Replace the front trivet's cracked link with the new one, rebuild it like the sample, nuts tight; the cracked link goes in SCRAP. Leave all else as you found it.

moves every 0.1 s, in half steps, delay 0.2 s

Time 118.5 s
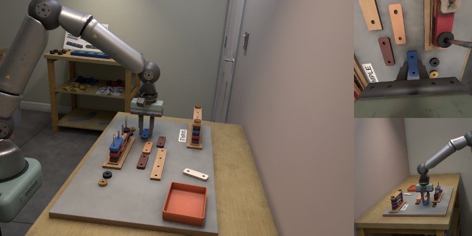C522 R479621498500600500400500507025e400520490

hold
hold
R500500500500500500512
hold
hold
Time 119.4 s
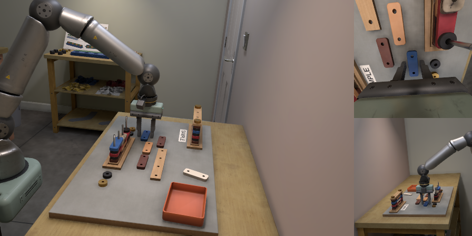C522 R479621498500600500400500507037e399520491

R499414497
R492408479
R480420452
R470440430
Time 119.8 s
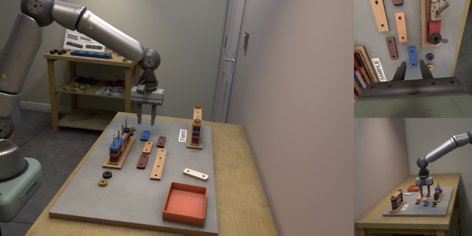C522 R478604496500600500400500507037e393516485

R464458415
R463472408
R461484403
R461494403
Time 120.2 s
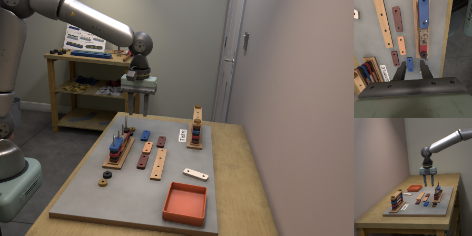C522 R471593478500600500400500507037e384510472

R460500405
R466508419
R476516441
R487516466
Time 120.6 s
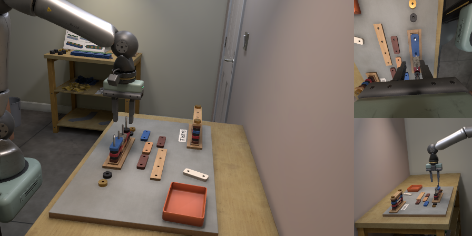C522 R463593457500600500400500507037e376508461

R493508486
hold
hold
R502516501
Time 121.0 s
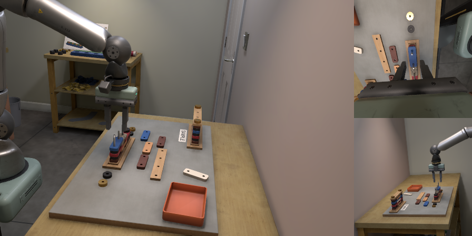C522 R461595453500600500400500507037e375508460

R500532500
R500544500
R500550500
R500542500
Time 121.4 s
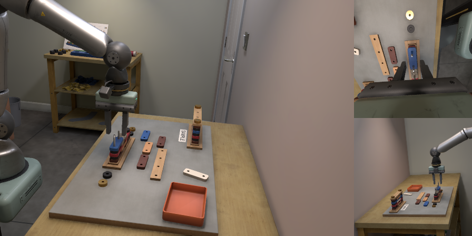C522 R461601453500600500400500507037e378508462

R500526500
R500512500
hold
hold
